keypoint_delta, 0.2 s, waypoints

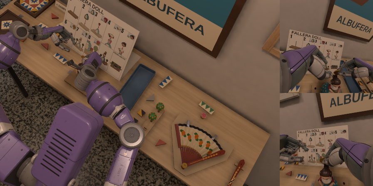R -176 1166 758, -47 73 50, 69 -5 72, 0, tips 16 41 125, 16 56 126, 6 44 66, -10 42 59. L -242 1130 801, 67 65 -37, -47 -2 -88, 18, tips 16 -24 124, 15 -70 125, 7 -43 74, -10 -40 66. Base. Camera 1383, 5 89 45, 100 -6 0

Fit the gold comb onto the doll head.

R500500500501499500500499500t501507498i501495499m500500500r500500500 L500500500t500500500i500500500m500500499r500500500 B500500500
